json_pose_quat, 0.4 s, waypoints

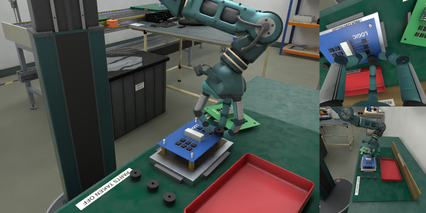R 456 183 87, 0 0 -100, 50 87 0, 36, tips 0 -26 153, 23 13 153, -22 13 153. Base. Camera 842 -242 428, -75 49 -46, 55 84 0
{"arm": {"position": [0.456, 0.183, 0.087], "rotation": [0.002, 0.257, 0.966, 0.002], "gripper": 0.036, "thumb": [0.000, -0.026, 0.153], "index": [0.023, 0.013, 0.153], "middle": [-0.022, 0.013, 0.153]}, "base": [0.000, 0.000, 0.000]}

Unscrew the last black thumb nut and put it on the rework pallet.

{"arm": {"rotation": [-0.001, 0.643, 0.766, 0.000], "thumb": [0.000, -0.026, 0.152], "index": [0.022, 0.013, 0.152]}, "base": [0.000, 0.000, 0.001]}
